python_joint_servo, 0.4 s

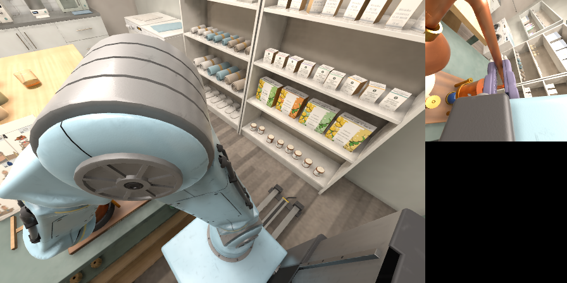R joints -74 12 -17 132 -127 84 52, 427 257 305, 98 -19 -8, 1 -35 94, 11. Torso joints 418. Base. Camera 0 134 643, 51 -43 -75, -65 -76 0
arm.servo_j([-1.283, 0.214, -0.291, 2.300, -2.224, 1.463, 0.900])
arm.gripper.move(0.011)
torso.move(0.418)
base.move(0.000, 0.000, 0.000)

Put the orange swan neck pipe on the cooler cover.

arm.servo_j([-1.277, 0.240, -0.287, 2.316, -2.237, 1.468, 0.941])
arm.gripper.move(0.000)
